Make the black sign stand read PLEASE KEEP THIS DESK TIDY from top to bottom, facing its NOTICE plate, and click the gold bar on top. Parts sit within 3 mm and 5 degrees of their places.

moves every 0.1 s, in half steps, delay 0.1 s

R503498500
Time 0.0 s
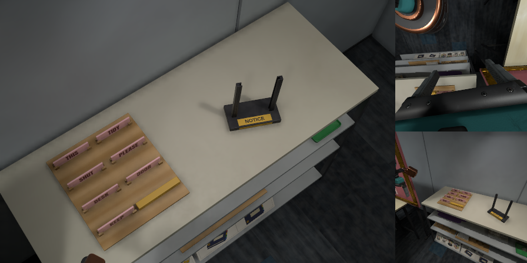C562 R467799279500600500431500428110

R504498513501500501500
R503498533503502503500
R504498568507504507500
R503500602510506510500
R502502630514508512500
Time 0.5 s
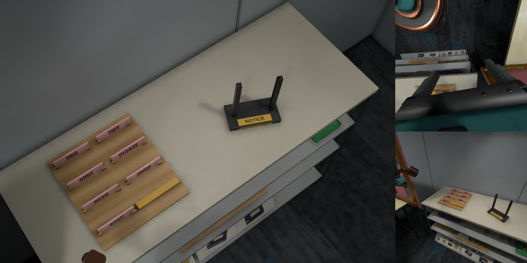C562 R467799283499600501431500428110

R501502647515508513500
R502504654518508513500
R504502659519508515500
R505502660519508515500
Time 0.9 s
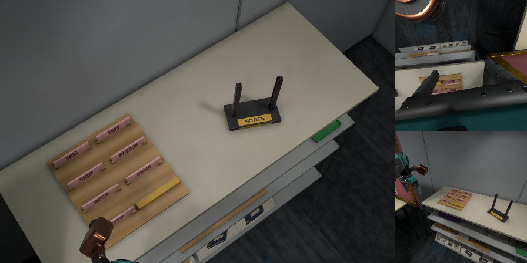C562 R466800303493599508428500431110

R504502661519508515500
R502502660518508516500
R502502657517508515500
R503502646517508515500
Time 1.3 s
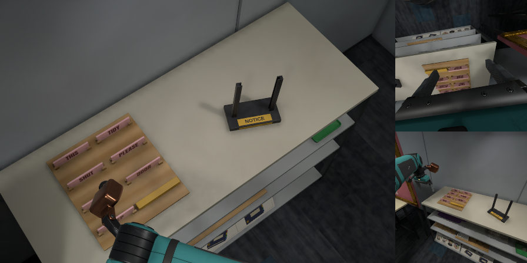C562 R466800327486598517425500434110

R503500629517508512500
R503500602515508510500
R502498572
R503498544
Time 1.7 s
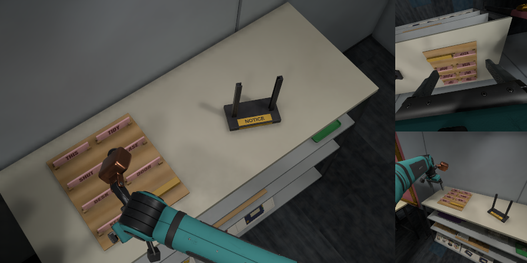C562 R466801347480595524422500437110

hold
hold
hold
hold
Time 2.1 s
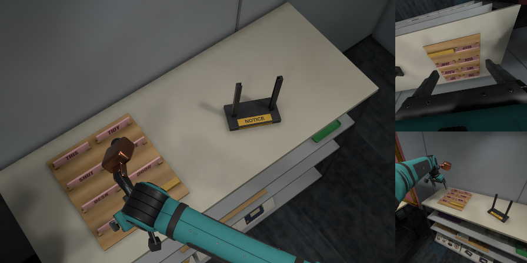C562 R466801353479594527421500438110

hold
hold
R503496500
hold
hold
R503496497
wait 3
R501498501500498500460
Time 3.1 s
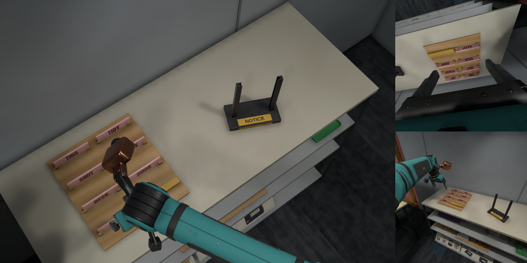C562 R466801353479594527421500438110

R498502513499492499460
R495510527500486497460
R487520548499474496460
R482528566499464493464
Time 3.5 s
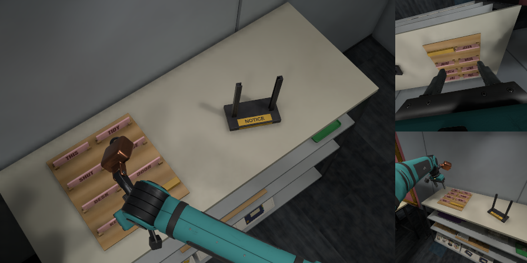C562 R465801354479594526423501436066

R479534580499456490500
R478536587499452490500
R476538591499452490500
R477538593499450490500
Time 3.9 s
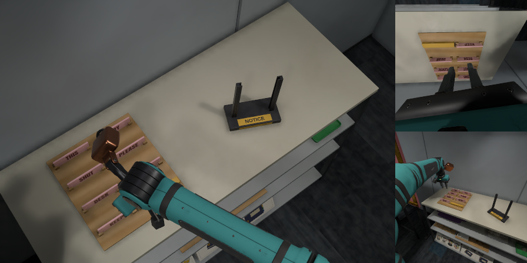C562 R462806365478595521438503422030

R475538593499450490500
R475538593499450490500
R476538594499450490500
R477538593498450489500
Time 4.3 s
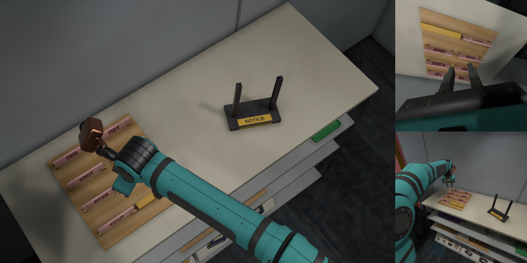C562 R458812379479597515461506408030

R477538593499450490500
R476540591498450489500
R477538593499450490500
R477538593500450489500
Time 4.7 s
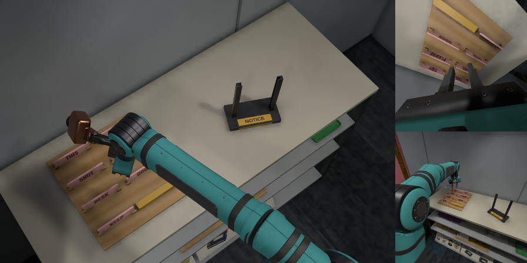C562 R454818393481598509486506401030

R477538593500450489500
R477538593500450489500
R477540593498452489500
R476540594498452489500
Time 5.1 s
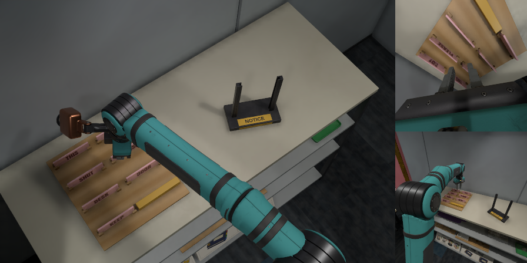C562 R450824407486599504513506401030

R476540594498450489500
R477542596499450490500
R477544596499452490500
R479548591499456490500
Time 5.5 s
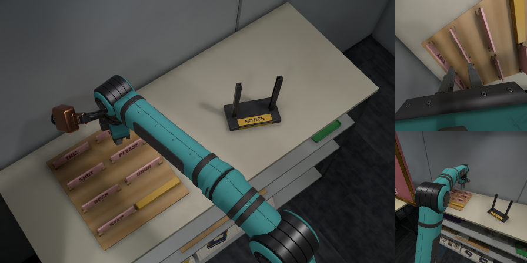C562 R446831421491600500539503408030

R481548581500464492500
R484548570499472493500
R489540549
R492530532
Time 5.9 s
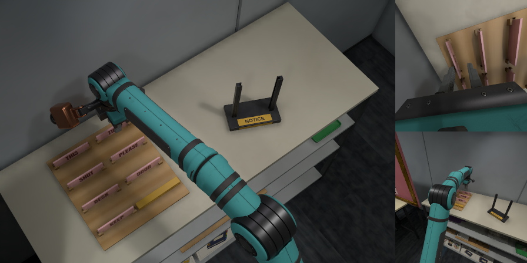C562 R442838434496600498557501418030

R495518515
hold
hold
hold
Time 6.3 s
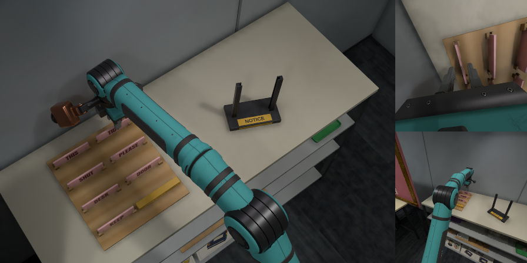C562 R441843438497600497560500420030

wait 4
R500496497
hold
hold
R500508497
R500520497
R500532497
R501534499
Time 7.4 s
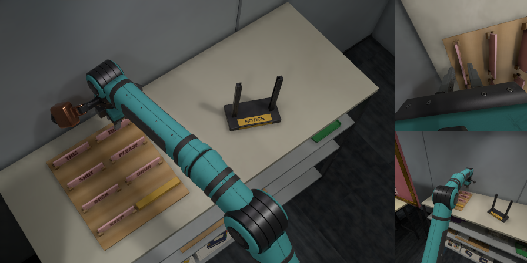C562 R441844438497600498560500420030

R503528497
R501520499
hold
hold
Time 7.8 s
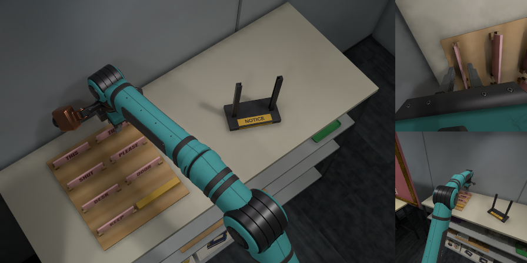C562 R441849438497600498560500420030

R501500499
R501498499500498500470
hold
hold
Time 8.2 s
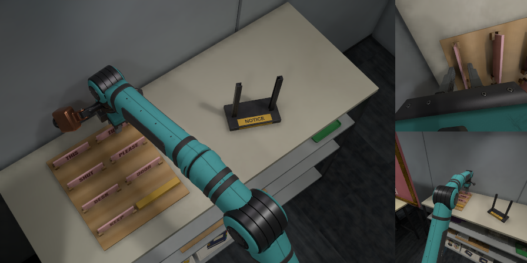C562 R441849438497600498560500420024

hold
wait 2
R501476499
R504452499501502501500
R510424499
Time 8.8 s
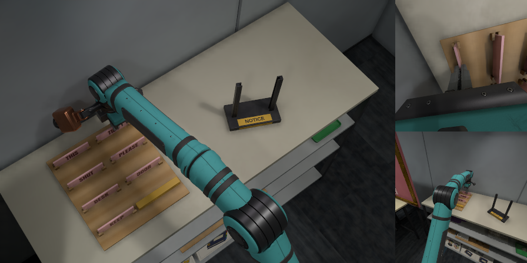C562 R441849438497600497561500421004

R520406501504504502500
R534398504507504504500
R549396509508506506500
R572392512511508509500
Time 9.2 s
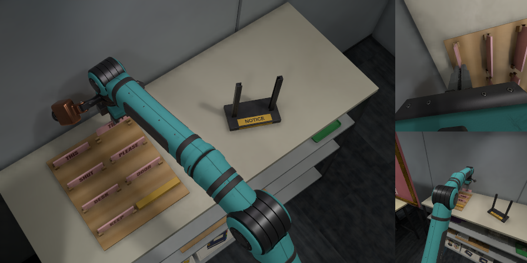C562 R443837438496600499560501420004

R591390516514510512500
R608394519517512512500
R617396519518514513500
R624402521518516513500
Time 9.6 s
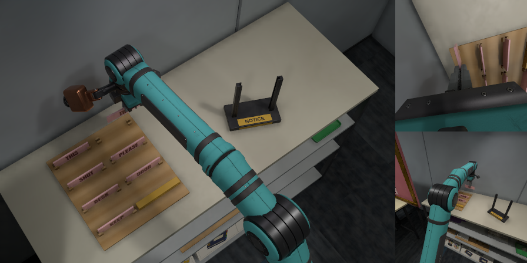C562 R454822441491599505555510417004

R627406521517516512500
R632412521515516510500
R635416521514516509500
R638424521510516507500
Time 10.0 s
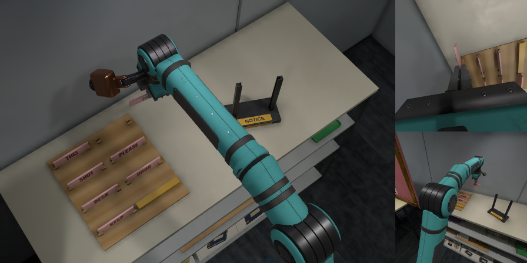C562 R473807445485598515548520414004

R642428520507516504500
R647438519501516501500
R649446519497516500500
R654458517493516498500
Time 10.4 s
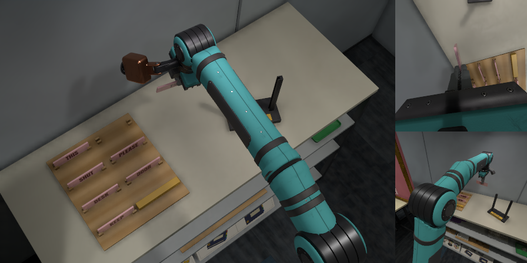C562 R494797449483596520540525412004

R657468518489516494500
R658480516483516491500
R658490513479516489500
R652496513478516488500
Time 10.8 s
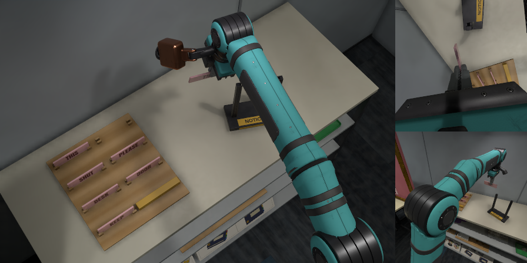C562 R517791452486598517533521408004

R645500512478514488500
R628502511478514488500
R610508509480512491500
R585516505485510492500
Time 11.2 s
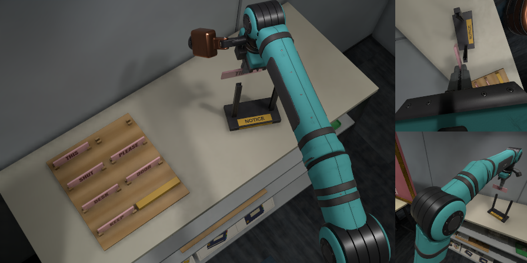C562 R539791455492599507526508404004

R561520503489506494500
R537522498
R518520499
hold
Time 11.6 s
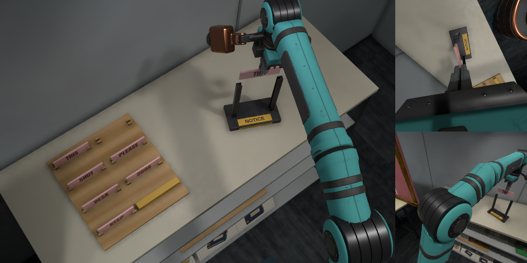C562 R550794456495600500522501402004

hold
R500500497
hold
hold
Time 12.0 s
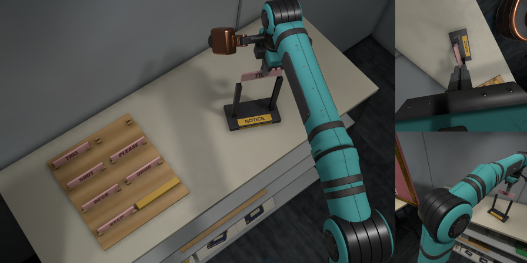C562 R551796456496600499522500402004

hold
hold
R499496496
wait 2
R499508496
R499520496
R499528496
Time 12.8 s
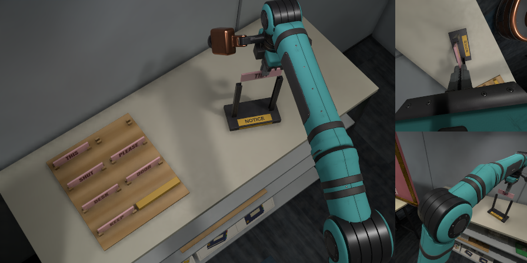C562 R551796456496600499522500402004

R500530497
R500540497
R500556497
R500578497
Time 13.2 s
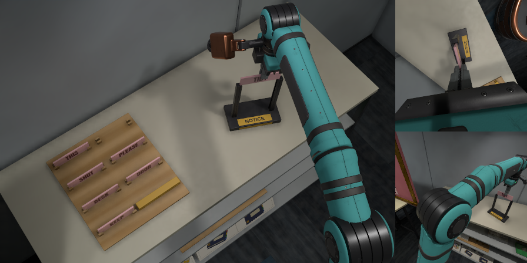C562 R551801456496600499522500402004

R500596497
R500608497
R500614497
R500616497
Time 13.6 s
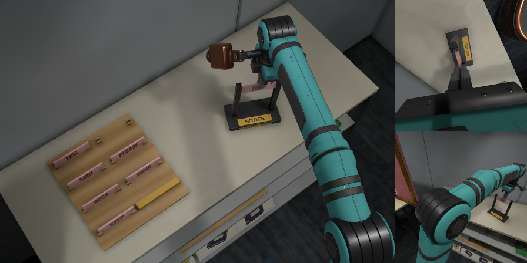C562 R551815456496600499522500402004

R500614497
R500604497
R500590497
R500568497
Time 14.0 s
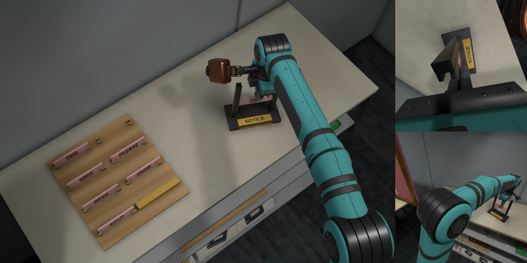C562 R551832456496600499522500402004

R500546497500500500526
R500526497
hold
R500502497
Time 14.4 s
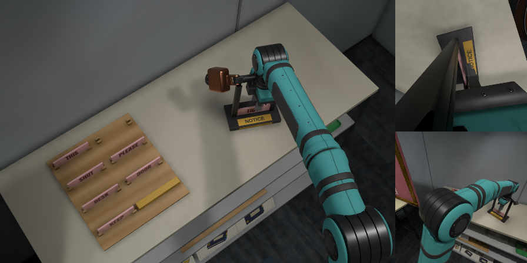C562 R551842456496600499522500402030

hold
hold
R500476497
R500452497
R500414497
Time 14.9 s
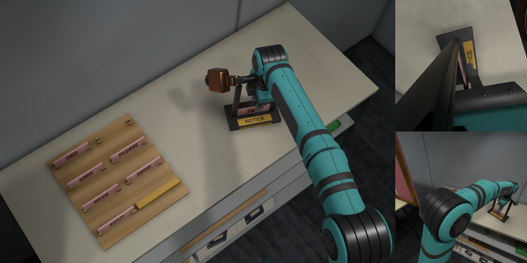C562 R551842456496600499522500402030

R500382497
R500360497
R500348497
R500350497
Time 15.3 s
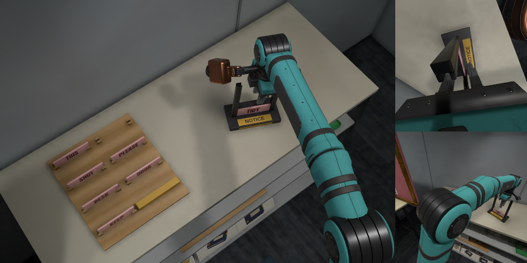C562 R551828456496600499522500402030

R497358494
R485378487503498503500
R464398476506496503500
R432424457510494507500
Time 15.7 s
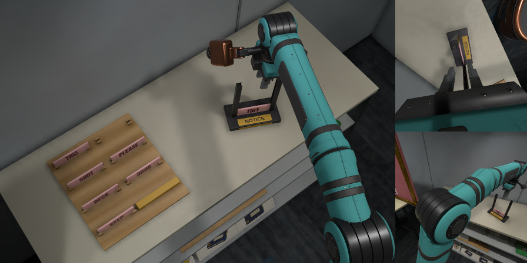C562 R551807456496600499522500402030

R403446440515490510500
R381466428518488513500
R371480421519486515500
R367488420518486516500
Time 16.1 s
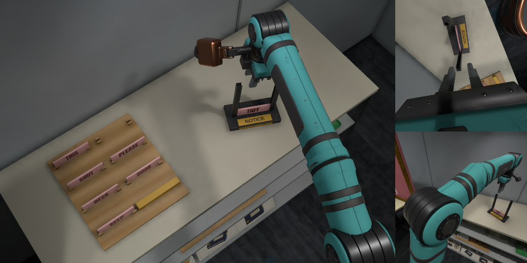C562 R539797449491600505526507404030

R365494418518486516500
R365504418514486515500
R365512415511486512500
R367522417507486510500
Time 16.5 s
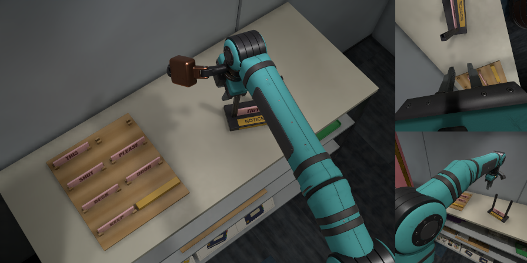C562 R519796437483598513532518407030

R368530415504486507500
R370538417500486506500
R372544417497486503500
R375550417494486503500
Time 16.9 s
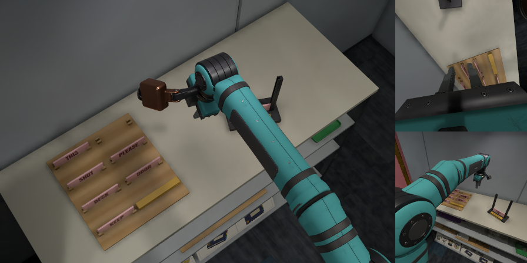C562 R499800424479597515538522410030

R375556417493486501500
R378560417492486500500
R379564419490486498500
R381566420489486497500
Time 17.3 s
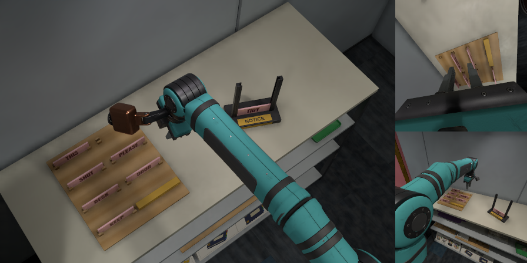C562 R481808412478597510544520412030

R384568420486486497500
R384570420485486495500
R385572422485486495500
R386572420485486495500
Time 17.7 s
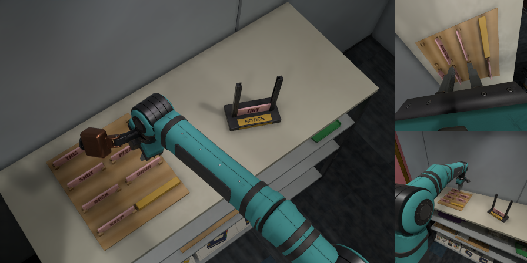C562 R463818400480598503551513415030

R388574422485486495500
R393574425485486495500
R400572429485486495500
R416566439
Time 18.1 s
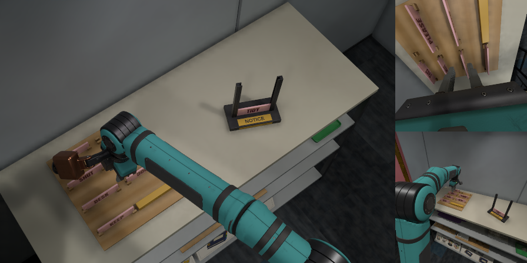C562 R446830388483598494557505418030

R431558453
R453546467
R470532479
R485520490
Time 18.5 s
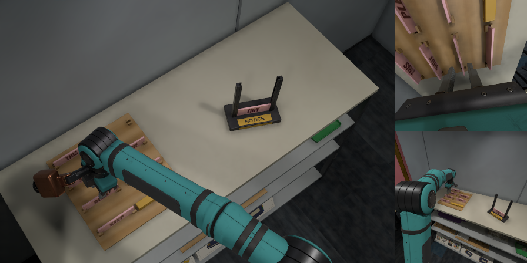C562 R434839380485598489560500420030

R495508494
hold
hold
hold
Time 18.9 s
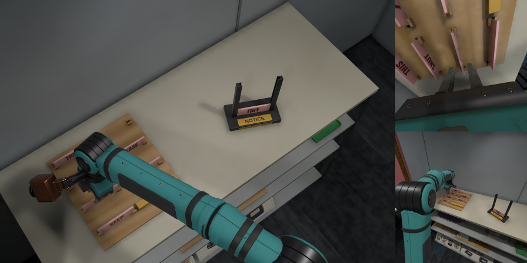C562 R432842378485598489560500420030

hold
hold
hold
R504498502
R506498503
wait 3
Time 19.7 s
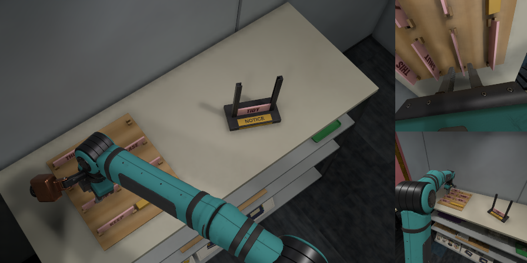C562 R433842378485598489560500420030

hold
R501510501
R501522501
R501534501
R503538500
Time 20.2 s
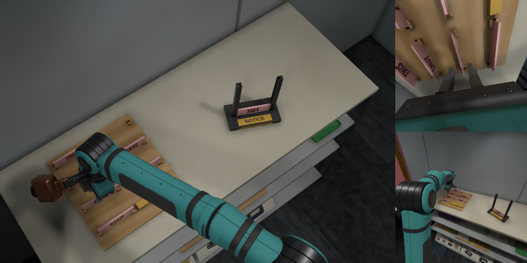C562 R433844379485598489560500420030

R503530500
R503522500
R501512499
hold
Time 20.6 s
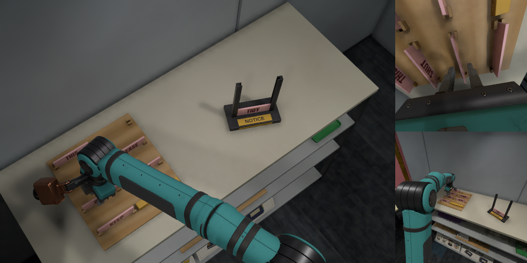C562 R433849379485598489560500420030

hold
R503498500500500500470
hold
hold
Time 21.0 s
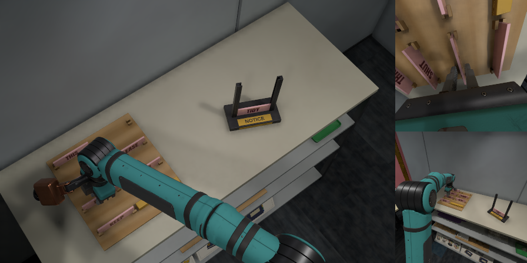C562 R433850379485598489560500420009

hold
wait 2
R501476499
R504454502
R511426506
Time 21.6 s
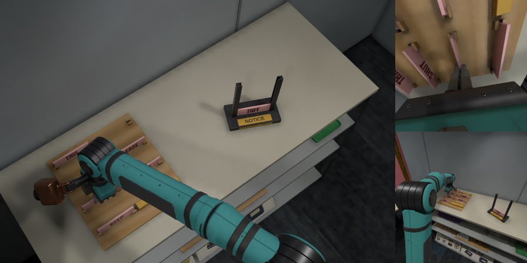C562 R433850379485598489560500420004

R522410512501502501500
R536402524503504503500
R553402533506506503500
R571404546507508504500
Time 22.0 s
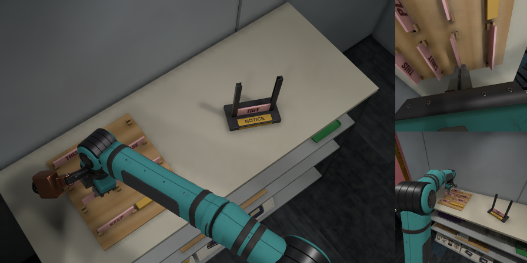C562 R435838380484598489560501420004

R589408559510510505500
R603412568511512506500
R611420574513514507500
R616422577513514507500
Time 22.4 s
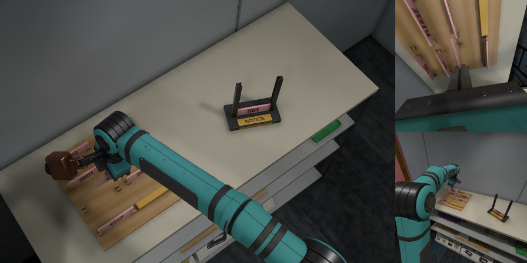C562 R446824388481598494556506417004

R619426577513514507500
R619426577514514506500
R619428577513514505500
R619430577513514505500
